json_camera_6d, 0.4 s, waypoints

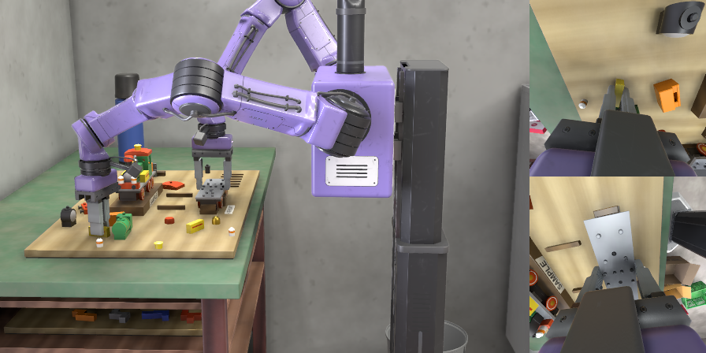R -127 19 1858, 1 97 24, 100 1 -8, 59. L -357 111 1622, 1 97 24, 35 -23 91, 12. Base. Camera 526, -2 -97 -24
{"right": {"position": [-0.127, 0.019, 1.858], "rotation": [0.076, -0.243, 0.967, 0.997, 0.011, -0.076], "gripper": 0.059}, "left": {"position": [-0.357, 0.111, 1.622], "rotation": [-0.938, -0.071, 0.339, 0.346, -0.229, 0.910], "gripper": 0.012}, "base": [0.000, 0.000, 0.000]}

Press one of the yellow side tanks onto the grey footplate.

{"right": {"position": [-0.126, 0.016, 1.859], "rotation": [0.077, -0.244, 0.967, 0.997, 0.003, -0.079], "gripper": 0.049}, "left": {"position": [-0.359, 0.108, 1.621], "rotation": [-0.938, -0.069, 0.339, 0.346, -0.229, 0.910], "gripper": 0.000}, "base": [0.000, 0.000, 0.000]}
